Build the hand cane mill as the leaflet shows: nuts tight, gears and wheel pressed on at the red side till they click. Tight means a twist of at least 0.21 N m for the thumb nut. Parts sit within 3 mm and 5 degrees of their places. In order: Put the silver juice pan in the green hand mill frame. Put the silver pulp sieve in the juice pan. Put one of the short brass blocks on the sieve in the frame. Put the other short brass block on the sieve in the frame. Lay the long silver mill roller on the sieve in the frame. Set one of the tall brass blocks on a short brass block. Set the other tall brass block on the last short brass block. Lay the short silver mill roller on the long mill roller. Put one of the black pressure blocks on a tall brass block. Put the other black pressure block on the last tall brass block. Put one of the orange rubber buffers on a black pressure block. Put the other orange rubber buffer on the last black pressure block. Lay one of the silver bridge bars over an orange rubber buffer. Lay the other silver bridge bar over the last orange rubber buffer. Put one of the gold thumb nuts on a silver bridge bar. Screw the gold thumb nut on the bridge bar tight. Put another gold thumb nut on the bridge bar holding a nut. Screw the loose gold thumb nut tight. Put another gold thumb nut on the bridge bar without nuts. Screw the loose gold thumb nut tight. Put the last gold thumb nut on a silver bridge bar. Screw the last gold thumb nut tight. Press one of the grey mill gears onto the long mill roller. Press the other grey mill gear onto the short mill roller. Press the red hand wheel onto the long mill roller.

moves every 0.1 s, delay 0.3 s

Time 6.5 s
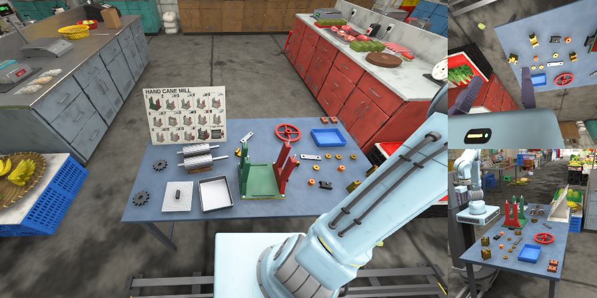C549 R658594320500600500400500501072e582528292 E500549

R460500552500485500500
R453500556500483500500
R449500553500483500500
R446500550500483500500
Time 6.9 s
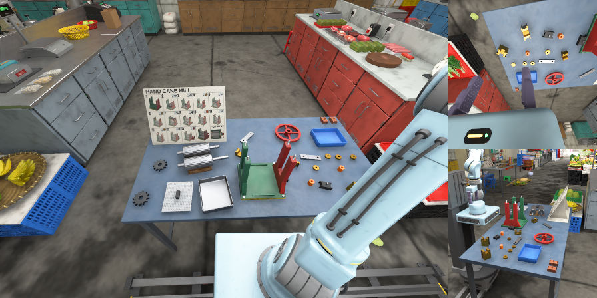C549 R649594335500600500401500487072e578528295 E500549

R442500547500483500500
R440500543500484500500
R438500538500484501500
R435500535500483501500
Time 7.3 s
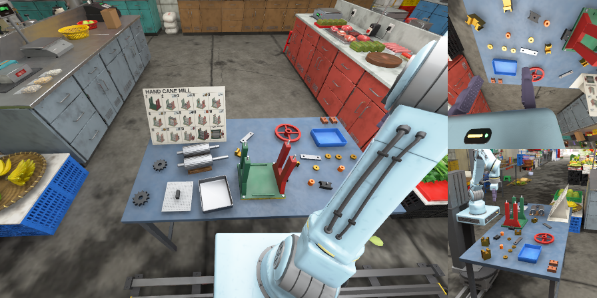C549 R627594358500600500407500463072e571527300 E500549

R433500531501483500500
R431500526501483500500
R430500521500484500500
R428500518500483500500
